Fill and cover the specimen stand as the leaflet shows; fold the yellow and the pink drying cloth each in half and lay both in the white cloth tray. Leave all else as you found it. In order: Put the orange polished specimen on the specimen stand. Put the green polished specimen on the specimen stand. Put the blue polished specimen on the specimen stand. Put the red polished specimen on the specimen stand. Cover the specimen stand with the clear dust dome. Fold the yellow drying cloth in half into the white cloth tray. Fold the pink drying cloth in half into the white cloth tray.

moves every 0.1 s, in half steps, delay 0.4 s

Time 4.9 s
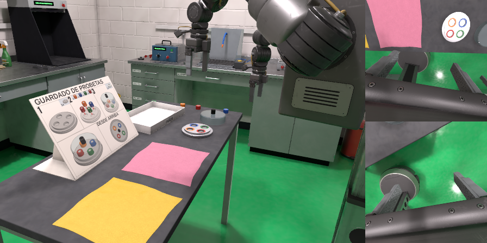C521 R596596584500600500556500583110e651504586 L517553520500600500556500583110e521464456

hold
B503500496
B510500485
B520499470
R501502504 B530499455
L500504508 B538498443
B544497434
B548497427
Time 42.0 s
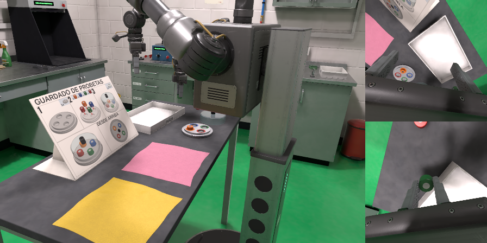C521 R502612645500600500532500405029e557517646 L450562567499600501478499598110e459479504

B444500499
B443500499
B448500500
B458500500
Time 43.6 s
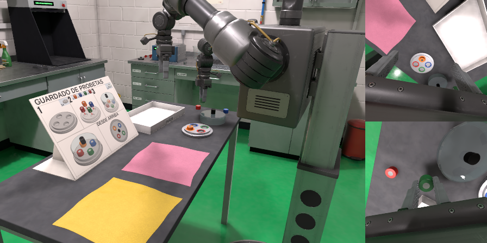C521 R534612625500600500532500405029e589517627 L483562547499600501478499598110e492479484

R497498389
R499502378
R499502376
R499502376e437498477
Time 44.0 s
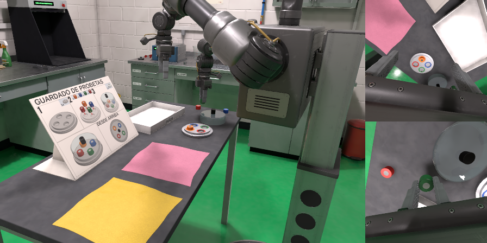C521 R534613621500600500532500405029e588517627 L483562548499600500478499598110e492479484

R497500378e425496467
R499502378e420500462
R498502382e416504457
R498500403
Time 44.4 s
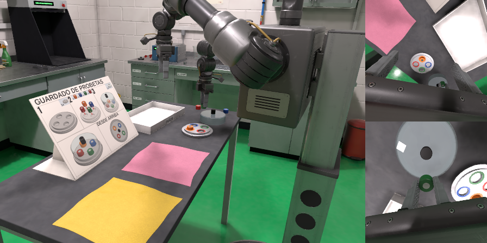C521 R534613598500600500532500405029e581518625 L483562547499600501478499598110e492479484

R498500427
R500502459
hold
hold
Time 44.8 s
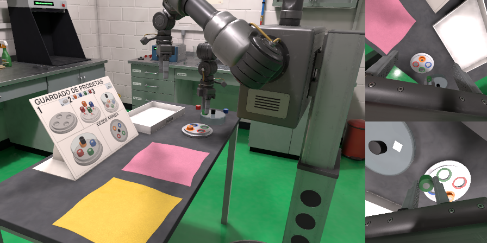C521 R533613574500600500532500405029e566518618 L483562547499600501478499598110e492479484

hold
hold
R498522500
R498544500
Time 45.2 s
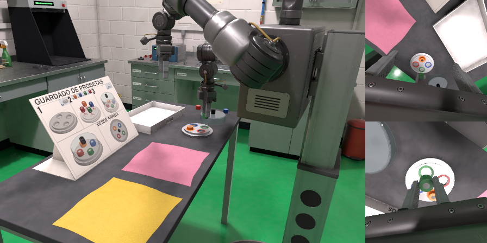C521 R533613564500600500532500405029e558519613 L483562547499600501478499598110e492479485

R498554500
R498548500
R498536500
R500524500
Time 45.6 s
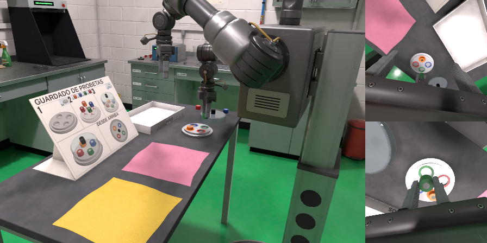C521 R533614565500600500532500405029e558520613 L483562547499600501478499598110e492479484

R502518500
R500516500
R500510500
hold
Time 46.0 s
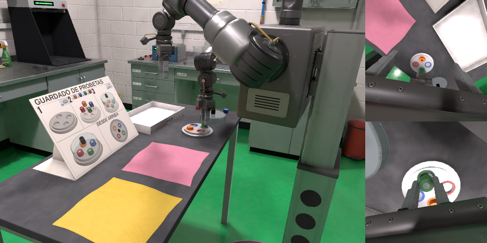C521 R533624565500600500532500405029e557528613 L483562548499600501478499598110e492479484

hold
R500500500500500500515
hold
hold
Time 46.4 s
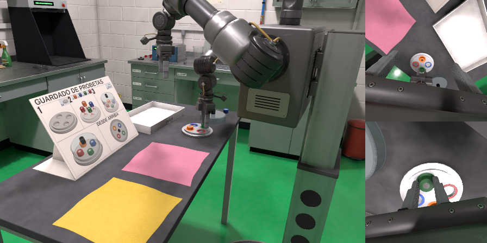C521 R533627565500600500532500405029e557530613 L483562547499600501478499598110e492479484

hold
hold
hold
R500486500
R500462502
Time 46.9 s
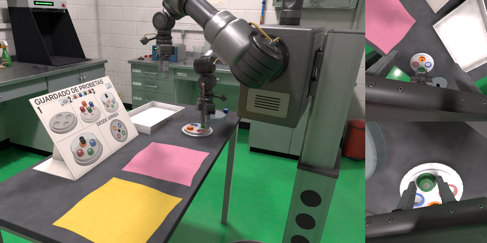C521 R533627565500600500532500405044e557530613 L483562547499600501478499598110e492479484

R507438515
R519424537e543434524
R534434563e575442543
R547456585e599460550
R554478600500500500507
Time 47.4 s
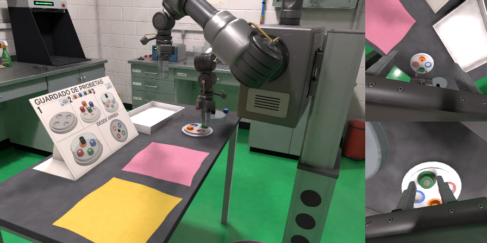C521 R533623565500600500532500405044e557528613 L483562548499600501478499598110e492479484

R554490604
R554496604
R554502602
R554508602e603508519
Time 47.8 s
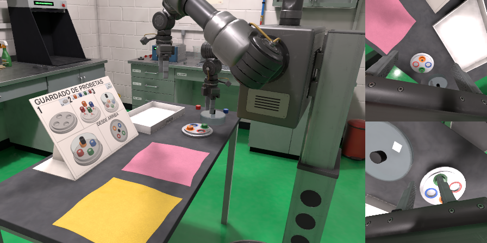C521 R538612576500600500532500405044e570517621 L483562547499600501478499598110e492479484

R554516604e603510515
R554522602e593516509
R554528600e580522503
R551528598e571520501
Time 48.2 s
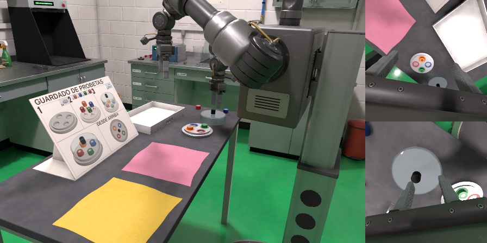C521 R550611599500600500533500405051e594518629 L483562547499600501478499598110e492479484

R549528597e559512499
R545526585e544510498
R535520567e532512498
R522514543e520512498
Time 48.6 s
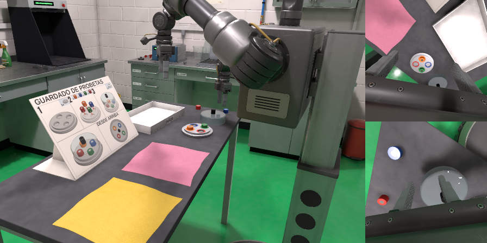C521 R561616619500600499532500405051e613521631 L483562548499600501478499598110e492479484

R510506520e506502499
R503500506e502500500
Re500498500
hold
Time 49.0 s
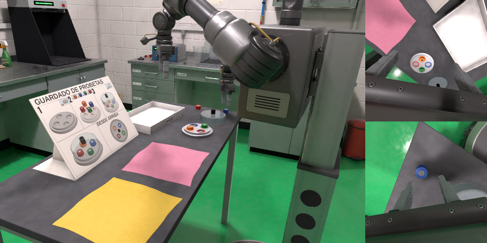C521 R569620634500600500532500405051e622523630 L483562548499600501478499598110e492479484

R500504500
R500522500
R500540500
R500548500
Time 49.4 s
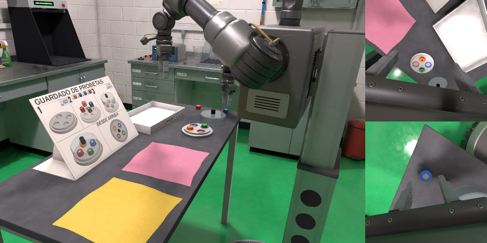C521 R570621636500600500532500405051e623524630 L483562547499600501478499598110e492479484

R502544500
R502526500
hold
hold
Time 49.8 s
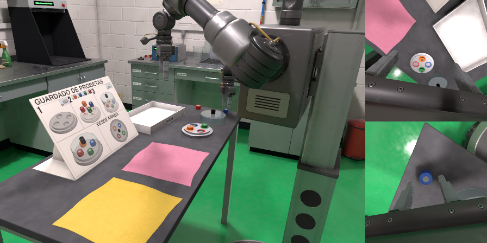C521 R570626636500600500533500405051e622525630 L483562547499600501478499598110e492479484

R500498500500500500468
hold
hold
hold
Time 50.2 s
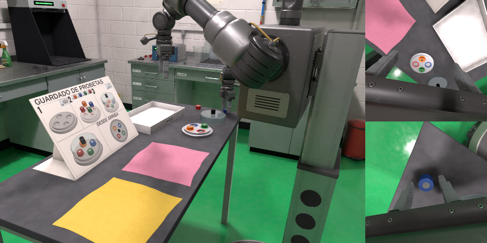C521 R570631636500600500532500405051e621528631 L483562548499600501478499598110e492479484

hold
hold
hold
hold
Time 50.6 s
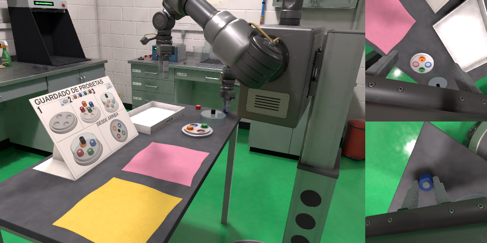C521 R570630636500600500532500405029e621528631 L483562548499600501478499598110e492479484

R498472498 L483492473
R495444495 L466486447
R481420475 L455482433
R466414451 L460484438
R448424430 L474490460
R438444418
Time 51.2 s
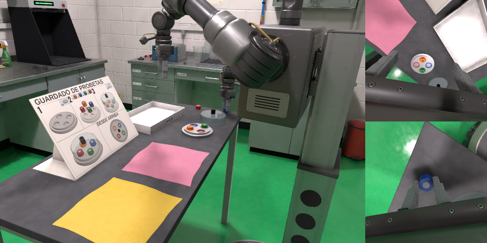C521 R570628636500600500532500405029e621527631 L481561545499600500478499598110e491478483

R432462409
R427468406e410466497 L500500502
R427474404e398458489
R426478400e391462482
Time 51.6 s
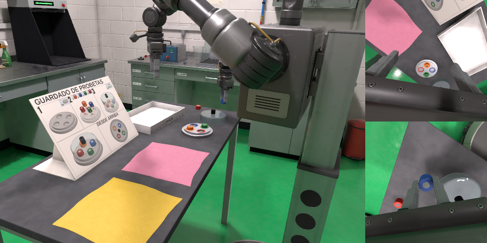C521 R562612626500600501532501405029e620521630 L474559535499600501478499598110e485475473

R428492402e390482478
R426504402e385496471
R427518404e383508465
R427524404e384512457
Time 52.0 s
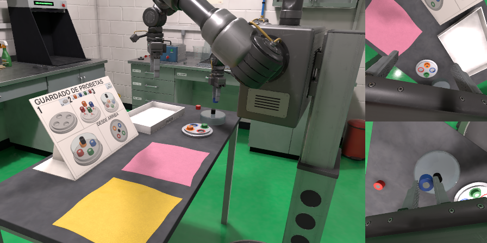C521 R550607610500600500532500405029e602515630 L475559535499600500478499598110e485475473

R429524406e389514450
R432524411
R445520425
R459516445
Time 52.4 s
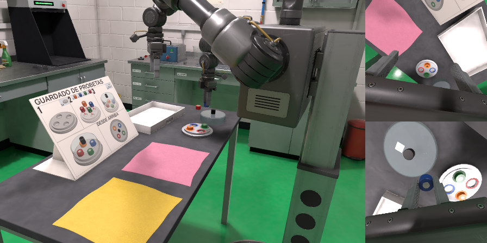C521 R534608589500600500532500405029e580513624 L475559535499600500478499598110e485474473

R478508470
hold
hold
R500498500
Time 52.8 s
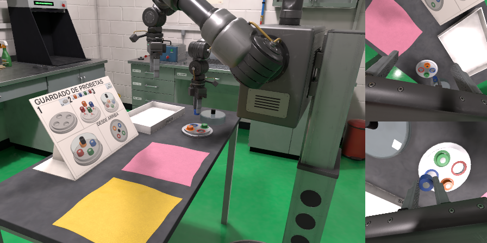C521 R523612574501600500532500405029e560516614 L474559535499600501478499598110e485474473

hold
R498512500
R500534500
R500550500
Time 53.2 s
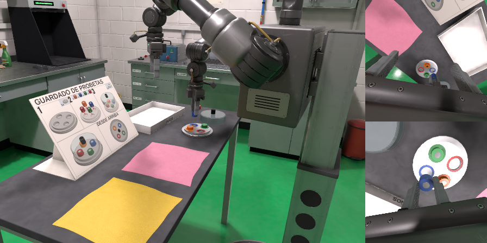C521 R520613570500600500532500405029e556518611 L474559535499600501478499598110e485474473

R500554498
R500544498
R500530500
R500520500
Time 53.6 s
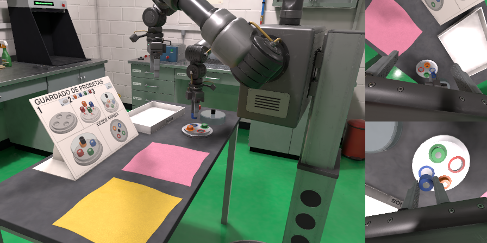C521 R520617570500600500532500405029e555520611 L474559535499600501478499598110e485474473

R500516500
R500514500
hold
hold
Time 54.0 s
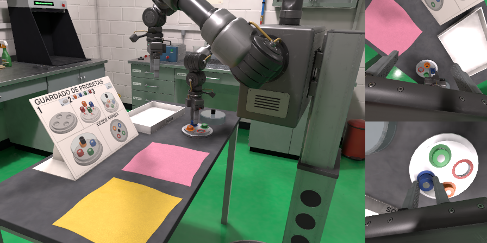C521 R520625570500600500532500405029e554526611 L474559535499600501478499598110e485474473

hold
R500500500500500500515
hold
hold
hold
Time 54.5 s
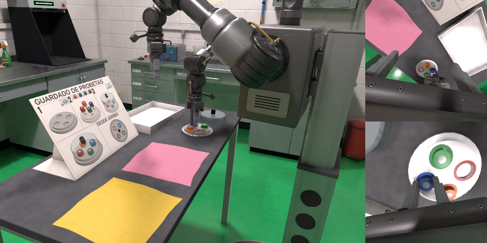C521 R520627570500600500532500405029e554528610 L474559535499600501478499598110e485474473

R502486500
R502460500e502464500
R501436514
R505422538
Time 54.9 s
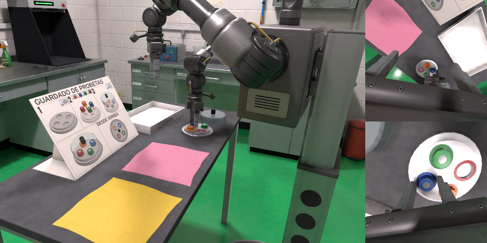C521 R520627570500600500532500405044e554528610 L474559535499600501478499598110e485475473

R509434568
R514464595
R515496611500502500506
R514510619
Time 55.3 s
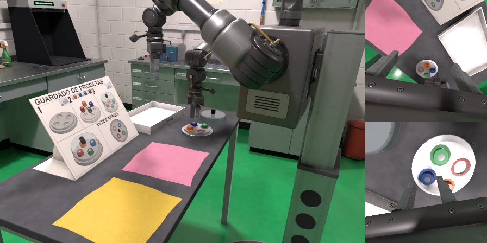C521 R520621571500600500533500405044e555523611 L474559535499600501478499598110e485475473

R514516617
R516516615e547504522
R516516615
R516514615
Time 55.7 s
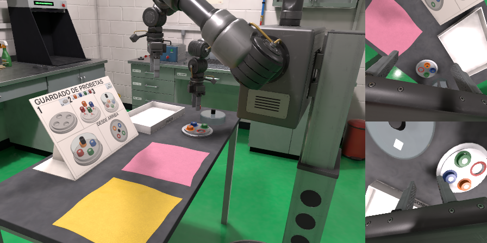C521 R522612590500600500532500405050e567517619 L475559535499600501478499598110e485475472

R516516617
R516516617
R514516615
R513514612
